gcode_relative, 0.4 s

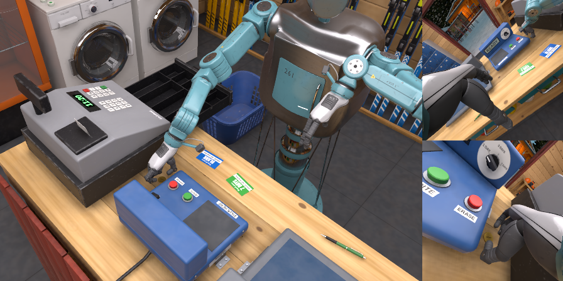R 706 -114 12, 0 0 -100, 98 -17 0, 23, tips 16 20 106, 17 74 107, 6 44 74. L 372 215 227, 0 0 -100, -100 0 0, 96, tips 15 12 123, 21 -106 124, 4 -106 125. Camera 1220 548 1021, -53 -47 -70, -69 72 4

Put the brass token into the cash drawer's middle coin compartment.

T1 G91 G1 X-1.8 Y-1.4 Z-9.5 A0.0 B-0.8 C0.0 S23.6
